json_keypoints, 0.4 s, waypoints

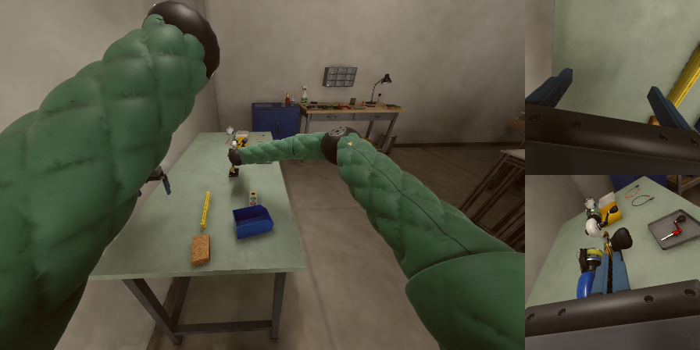R 1156 -5 162, 96 -5 -28, -12 -97 -23, 3. L 814 374 144, 0 0 -100, 0 -100 0, 110. Camera 157 -13 612, 84 -11 -53, -13 -99 0
{"right": {"points": [1040.7, 1.7, 195.8, 1157.0, 6.7, 164.5, 1154.2, -15.8, 159.1]}, "left": {"points": [814.4, 373.8, 263.6, 814.0, 309.2, 143.4, 814.1, 439.2, 143.8]}}

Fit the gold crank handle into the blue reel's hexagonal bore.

{"right": {"points": [1041.4, 11.8, 196.0, 1157.5, 15.6, 164.4, 1155.1, -3.7, 159.7]}, "left": {"points": [814.3, 374.0, 263.5, 814.0, 309.2, 143.4, 814.1, 439.2, 143.7]}}
